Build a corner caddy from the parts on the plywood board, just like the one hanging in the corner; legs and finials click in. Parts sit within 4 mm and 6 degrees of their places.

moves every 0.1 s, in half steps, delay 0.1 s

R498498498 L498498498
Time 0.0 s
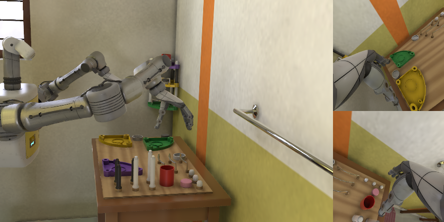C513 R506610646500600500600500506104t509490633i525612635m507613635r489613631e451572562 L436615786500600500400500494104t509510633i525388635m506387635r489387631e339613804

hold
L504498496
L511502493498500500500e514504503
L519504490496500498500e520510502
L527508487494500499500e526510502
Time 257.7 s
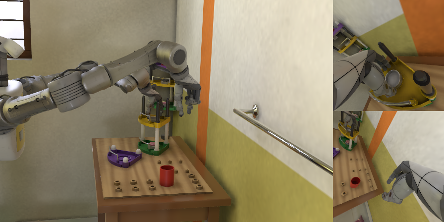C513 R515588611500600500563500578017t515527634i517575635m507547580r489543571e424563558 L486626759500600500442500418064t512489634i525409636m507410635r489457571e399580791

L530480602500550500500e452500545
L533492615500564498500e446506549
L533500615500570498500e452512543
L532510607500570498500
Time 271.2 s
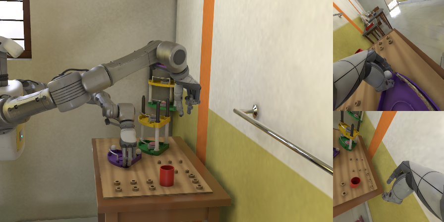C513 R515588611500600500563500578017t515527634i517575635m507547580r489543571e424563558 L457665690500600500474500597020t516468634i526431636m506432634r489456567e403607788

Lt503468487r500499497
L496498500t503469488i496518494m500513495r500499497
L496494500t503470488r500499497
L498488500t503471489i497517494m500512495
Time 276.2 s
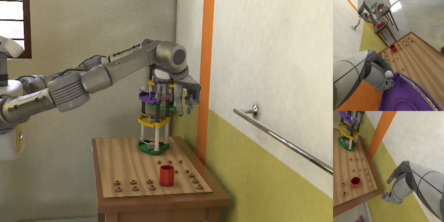C513 R515588611500600500563500578017t515527634i517575635m507547580r489543571e424563558 L491601735496600508473492596020t515468634i526431636m507433634r489454560e408574777

Lt503472489
Lt502472489i497518494m500508497
Lt502472489
Lt502472489
Lt501485496i499509498m500504499
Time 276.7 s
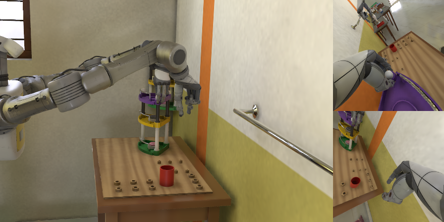C513 R515588611500600500563500578017t515527634i517575635m507547580r489543571e424563558 L491603735496600508473492596020t516468634i526430636m507433634r489454560e408574777

Lt500501500i500501500m500501500
Li500499500m500499500
hold
Lt500500499i499499500m500499500
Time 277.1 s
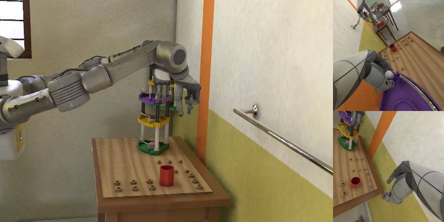C513 R515588611500600500563500578017t515527634i517575635m507547580r489543571e424563558 L491602735496600508472492596023t515470634i526429636m507432635r489454560e408574777

Lt500501500m500499500
L496498500t499504500i499496500m500495500r500500501
Lt499507500i500492499m500491500r500502505
Lt499509500i500490499m500489500r500501506
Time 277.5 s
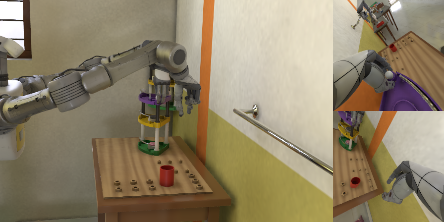C513 R515588611500600500563500578017t515527634i517575635m507547580r489543571e424563558 L491602735496600508473491596030t515473634i525425636m507428635r489454561e408574777

Lt498510500i500491499m500489500r500501506
Lt498510500i500491500m500489500r500501506
Lt498511500i500491500m500489500
Lt498511500i500490500m500489500r500501503
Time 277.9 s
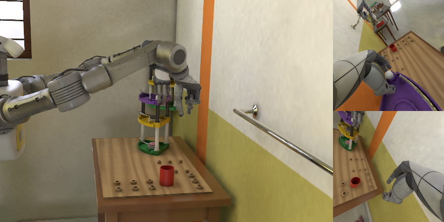C513 R515588611500600500563500578017t515527634i517575635m507547580r489543571e424563558 L491602735496600508473491596056t513485634i526413635m507413635r489456569e408574777

Li500493500
Li500496500
hold
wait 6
L496490500
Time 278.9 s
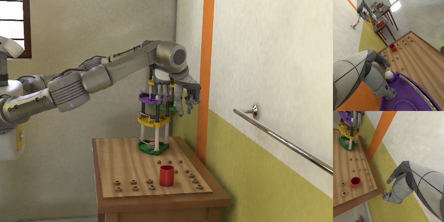C513 R515588611500600500563500578017t515527634i517575635m507547580r489543571e424563558 L491602735496600508473491596074t511494634i526404635m507404635r489457571e408574777

L496476500
L498452496
L499428486
L501434452498498500500
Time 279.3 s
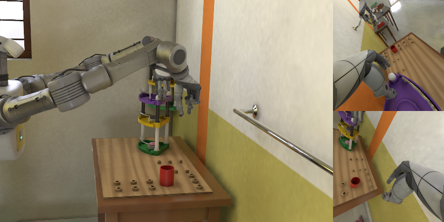C513 R515588611500600500563500578017t515527634i517575635m507547580r489543571e424563558 L491596734496600508472491596074t511494634i526404635m507404635r489457571e409572775

L505466407498496498500e521478446
L510506376498494498500e525492445
L513528366498494498500
L513538366498494498500
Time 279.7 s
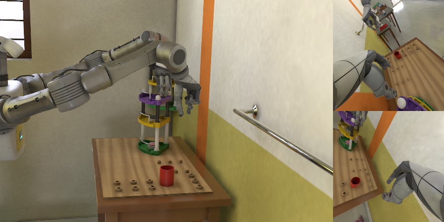C513 R515588611500600500563500578017t515527634i517575635m507547580r489543571e424563558 L493591715496600506469493595074t511494634i526404635m507404635r489457571e412566765

L511540366496494496500
L512540368496492496500
L512544370496492496500e527520425
L512550372496492496500e525520421
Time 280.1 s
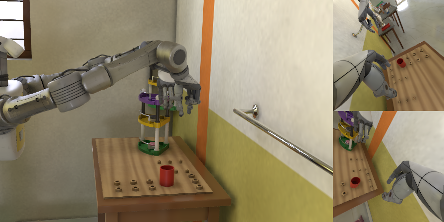C513 R515588611500600500563500578017t515527634i517575635m507547580r489543571e424563558 L497599687497600505465494593074t511494634i526404635m507404635r489457571e418570753

L510558374496492496500e522528420
L511568380495494494500e520538420
L510582391495494494500e517544426
L509598405496494496500
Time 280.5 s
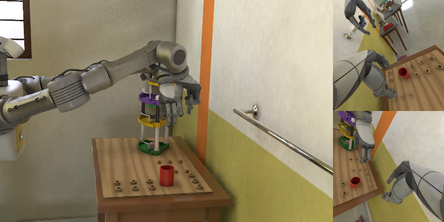C513 R515588611500600500563500578017t515527634i517575635m507547580r489543571e424563558 L500612661498600502460497592074t511494634i526404635m507404635r489457571e423574737

L505612423496494496500
L503618445498494496500
L501610470498496496500
L499590488
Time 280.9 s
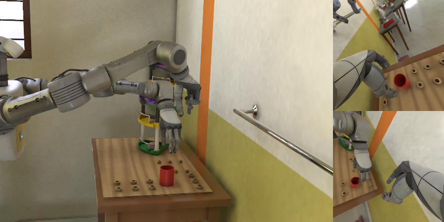C513 R515588611500600500563500578017t515527634i517575635m507547580r489543571e424563558 L502635646499600501457498590074t511494634i526404635m507404635r489457571e425586726

L498562498498498498500e502540496
Re504496504 L496534500e500520496
L496514500e497508494
hold
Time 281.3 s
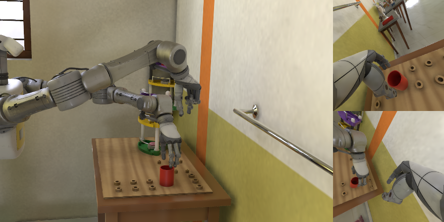C513 R515588611500600500563500578017t515527634i517575635m507547580r489543571e424562557 L502646645499600500456500590074t511494634i526404635m507404635r489457571e426594726

L498498502
hold
hold
hold
L496522500t500498500i500502500m500502500
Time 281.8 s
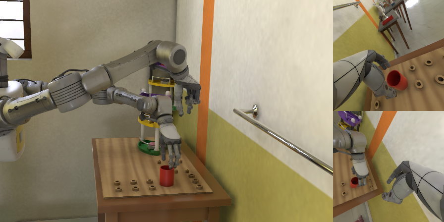C513 R515588611500600500563500578017t515527634i517575635m507547580r489543571e424564558 L502647645500600500456500590074t511494634i526404635m507404635r489457571e426594726

L494544501t501495500i500505500m500505500
L494548501t501492500i500509500m500508500
L494536501500500498500t502490500i500510500m500510500
L496522500t501496500i500505500m500505500
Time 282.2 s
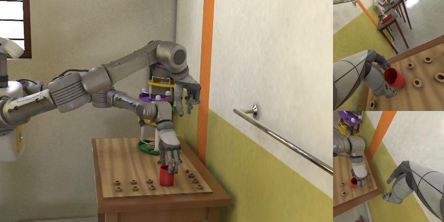C513 R515588611500600500563500578017t515527634i517575635m507547580r489543571e424564558 L502654645500600500456500590064t512490634i526410635m507409635r489457571e426599726

L496510500t501497500i500503500m500504500
Lt500496500i500503500
Lt501482498i499509499m500508499r500499498
Lt502470494i499515498m499513497r500500497
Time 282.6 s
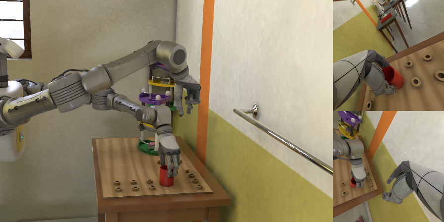C513 R515588611500600500563500578017t515527634i517575635m507547580r489543571e424564558 L501657644500600500456500590053t513485634i526416635m507415635r489457571e426601726

Lt502470493m499513496r500500497
L496496502t502474495m500514497r500500497
L496492502t501480497i499512499m500511498r500500497
L496488502t501485498i499509499m500508499r500500497
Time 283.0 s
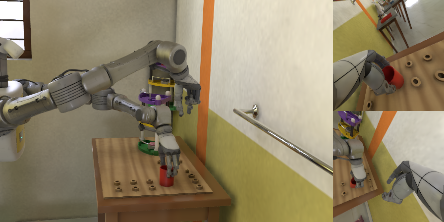C513 R515588611500600500563500578017t515527634i517575635m507547580r489543571e424564558 L501657645500600500456500590050t513483634i526417636m507416635r489456567e426601726

L496482502t500489498i499507499m500506499r500499497
L496472502t500491499i499505499m500504499r500499497
L496464502t500493499i499504499m500503499r500499497
L496460504t500495500i499503500r500499499
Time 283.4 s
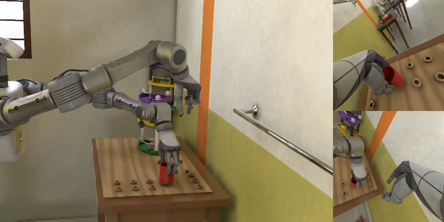C513 R515588611500600500563500578017t515527634i517575635m507547580r489543571e424564558 L501653645500600500456500590052t513484634i526417636m507416635r489455563e426599726

L497452506t500495500r500499501e499470494
L495422515t500491499i499504499
L493390529t501488498i499505499m500504499r500499500
L490376545t501488498r500500498
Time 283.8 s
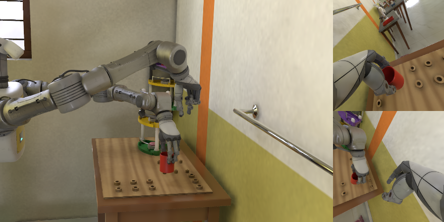C513 R515588611500600500563500578017t515527634i517575635m507547580r489543571e424564558 L501640647501600500456500590052t513485634i526417635m507416635r489454563e426592728

L488378563t500488498i499506499m500506499r500500498
L487384578t500488499i499507499e488444547
L486392590t500488499r500499499e483444554
L485400600t500488499e480452560
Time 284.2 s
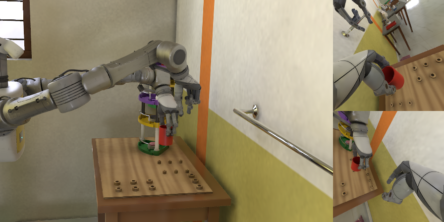C513 R515588611500600500563500578017t515527634i517575635m507547580r489543571e424564558 L499616660501600500456501590051t513484634i525417635m506416635r489454561e423580738

L482410608t500488499i500506500e478462562
L483420616t500489499m500505499e474468565
L481428622t500489499e474474563
L482436626t500490499i499505499e472482563
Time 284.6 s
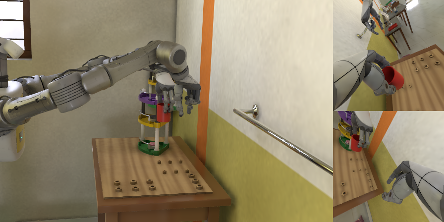C513 R515588611500600500563500578017t515527634i517575635m507547580r489543571e424564558 L496599682501600500456501590051t513484634i526417636m507416635r489453561e418570753

L482442628t500491499m501504499e473484557
L482446628t500492499i499504499e471484551
L482446630t500492499r500501501e472484545
L480446632t500490499e474484539
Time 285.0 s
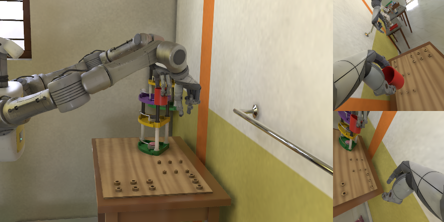C513 R515588611500600500563500578017t515527634i517575635m507547580r489543571e424564558 L493587708501600500456501590052t513485634i526417635m507416635r489453561e411566767

L480448630t500488499i499505500e475482531
L480454632t500487498i499506499m500505499r500500499e478486526
L481462634t500487498e480486522
L481488634t500489499i499506499r500499499e482498526
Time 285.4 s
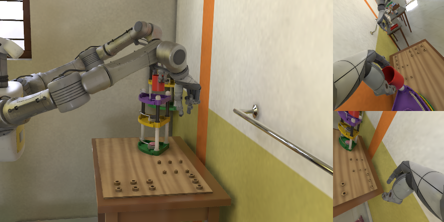C513 R515588611500600500563500578017t515527634i517575635m507547580r489543571e424564558 L489577735501600500456501590051t513484634i526417635m507416635r489454561e404562776

L482514628t500489499e485512530
L487552598t500489499e485532538
L492574559t500489499e488542539
L494568527t500489499
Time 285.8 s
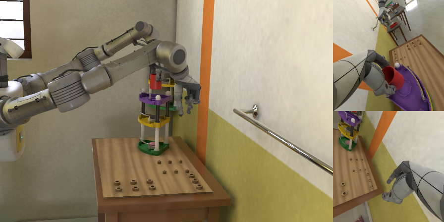C513 R515588611500600500563500578017t515527634i517575635m507547580r489543571e424564558 L487582757501600500456501590052t513484634i526417635m507416635r489453560e399565784

L495546509t500489499
L496522500t500489499
Lt500489499
Lt500489499
